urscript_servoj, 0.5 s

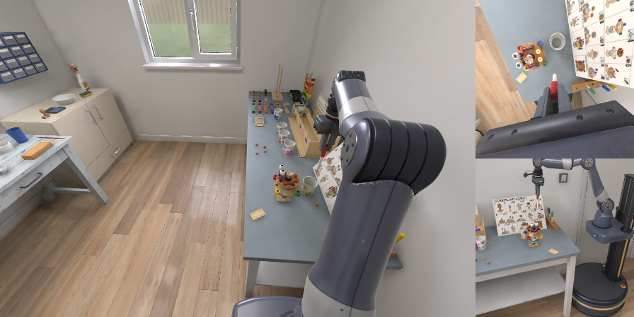R joints 15 35 51 -2 94 -18, 566 -138 1135, 0 -3 -100, 5 -100 3, 14. Torso joints 493. Base. Camera 26 157 1528, 76 3 -65, 5 -100 0
servoj([0.2540, 0.6074, 0.8901, -0.0297, 1.6319, -0.3090])
rq_move(222)
set_torso([0.493])
set_base([0.000, 0.000, 0.0000])

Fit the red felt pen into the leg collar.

servoj([0.0746, 0.8340, 0.4604, -0.0261, 1.8221, -0.4500])
rq_move(255)
set_base([0.000, 0.000, -0.0001])
